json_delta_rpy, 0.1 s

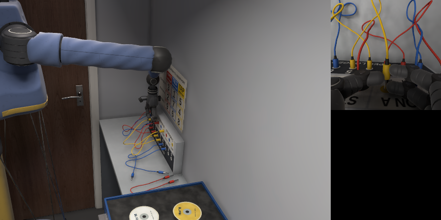R 774 -66 164, 1 -1 -100, 20 98 -1, 5, tips 0 -14 159, 15 15 160, -15 12 159. Base. Camera -64 -1661 1144, 45 77 -45, 88 -48 6

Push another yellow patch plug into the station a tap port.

{"arm": {"position": {"x": -1.1, "y": 0.3, "z": -0.4}, "grip": 0.00}}
